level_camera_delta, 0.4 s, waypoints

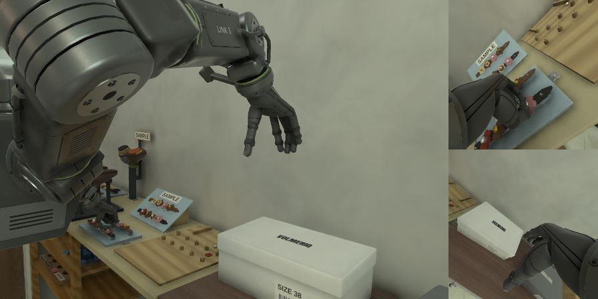R 78 76 613, 0 100 0, 73 0 68, 81, tips 13 -10 103, 18 89 104, 3 90 105, -11 90 102, -24 88 86. L -413 459 1190, 0 100 0, -74 0 -67, 0, tips 14 -34 87, 16 -45 89, 6 -36 57, -8 -33 52, -18 -33 46. Base. Camera 494, 0 13 99, 100 -2 0

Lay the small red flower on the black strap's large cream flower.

R500500500500500500500 L540470490501500500518t500516504i498484503m500500504r500500504l500499503 B500500500
